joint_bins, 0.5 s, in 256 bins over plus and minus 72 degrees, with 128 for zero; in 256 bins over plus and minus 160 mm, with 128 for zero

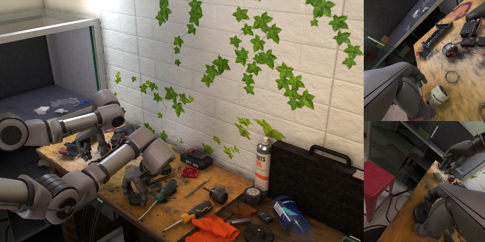R joints 44 -11 54 29 -93 -80, 604 -63 714, 1 0 -100, 0 100 0, 49, tips 15 19 124, 24 85 126, 5 82 124, -11 40 63, -27 38 57. L joints 56 -15 32 -28 -108 111, 613 173 770, -11 -23 -97, 25 -95 19, 56, tips 15 -11 124, 24 -82 125, 5 -82 125, -11 -40 66, -27 -38 59. Torso joints 328. Base. Camera -6 -890 1462, 64 64 -43, 70 -71 -3

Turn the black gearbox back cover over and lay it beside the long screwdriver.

128 127 139 128 118 134 138 127 115 130 128 131 128 128 130 129 128 128 126 128 128 126 129 128 127 128 129 128 148 128 128 128 128 128 128 128 128 128 128 128 128 128 128 128 128 128 128 128
